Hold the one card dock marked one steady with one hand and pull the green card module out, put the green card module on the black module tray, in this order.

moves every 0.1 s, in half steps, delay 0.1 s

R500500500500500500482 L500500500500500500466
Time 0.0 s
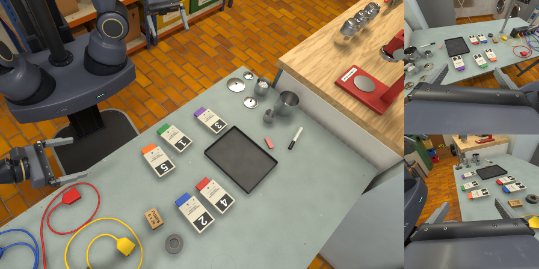C558 R429686342578539549552504415110e352600346 L488663456534550420407504463110e425576474

R506502502500504502500 L500502498
R514506506500508502500 L502504496498498502500
R532512513500516506500 L506510488496498506500
R549518520498524512500 L509514480494496512500
R563522526495530516500 L513520470491494516500
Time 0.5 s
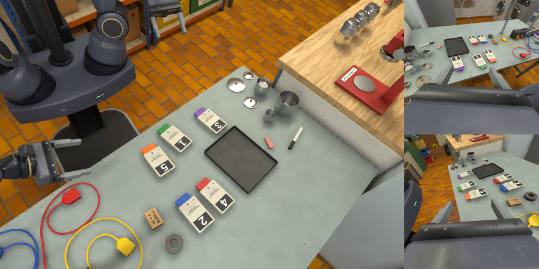C558 R434688343581542542544506410092e353599346 L489664454533549419407500462079e427576474

R567524528493530520500 L515524462491494518500
R571524530493528524500 L515528458491494522500
R575524532491526528500 L513530456493494524500
R575524534489526528500 L511530454495496524500
R573522534487524528500 L508532452497496524500
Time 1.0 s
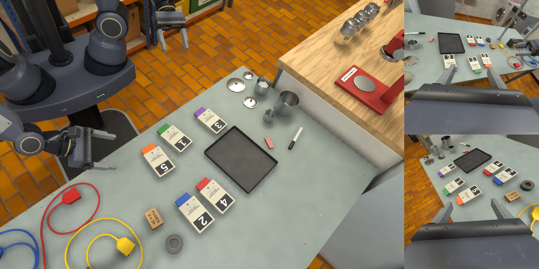C558 R454694351578561517517505402092e363595351 L493671443527549417412479458076e437576478

R569522532489522530500 L506532452499496524500
R569520534489522532500 L504534452501496524500
R567518532491522530500 L504534452505496524500
R563518528493524528500e579514529 L500536452507496524500
R557518526495524528500e579520531 L496536450509496522500
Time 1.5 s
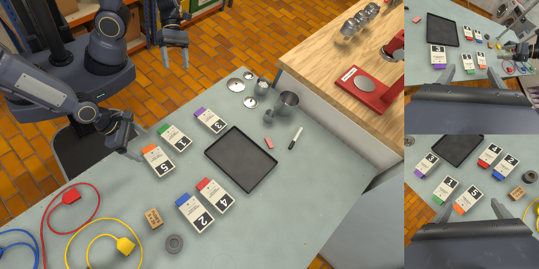C558 R473700361558581496495498400092e383596358 L495680429518556419421459455076e449577480

R557516530497524528500e575530526 L496538452513496520500
R553516530499526526500e575538524 L492538452515496519500
R553518530501528526500e577542528 L490540452517496519500
R549518528503528526500 L487540456520498515500
R547518528507528524500 L487540460522498513500
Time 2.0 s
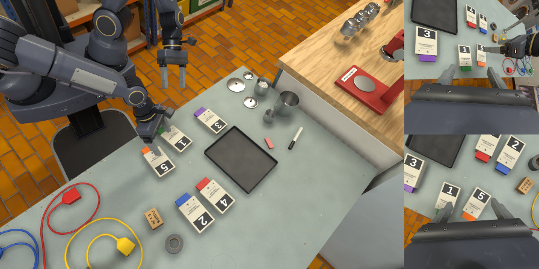C558 R489705369533593484472493404092e404605365 L493691415508569428431452446076e461580479

R545520527509528522500 L485540462524496509500
R545522529511528520500 L485542464524496505500
R543526527515528519500 L483540469524498503500
R543530529517528519500 L481538473526498501500
R537536527519526519500 L483538475526498499500e526510441
